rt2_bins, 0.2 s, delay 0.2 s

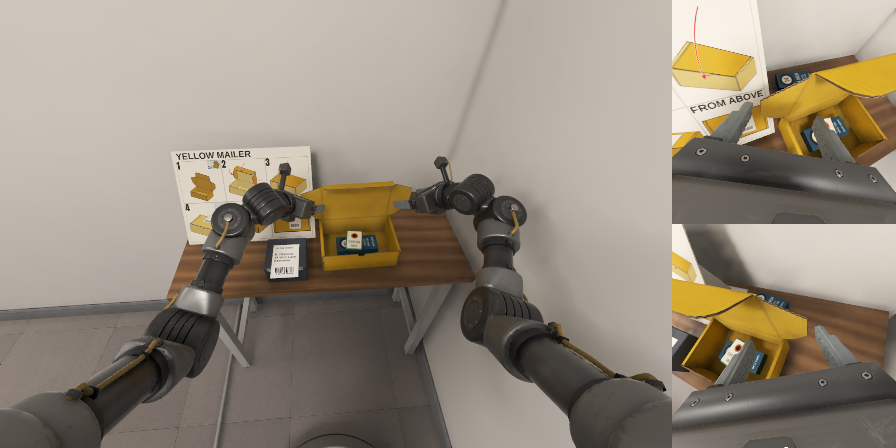R 748 -215 186, 64 44 -63, 57 -82 0, 83. L 728 84 184, 70 -35 -63, -45 -89 0, 84. Base. Head 0 47. Camera 130 0 737, 68 0 -73, 0 -100 0

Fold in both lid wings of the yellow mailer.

0 142 136 121 128 126 130 62 141 122 121 128 126 130 60 128 128 128 128 128
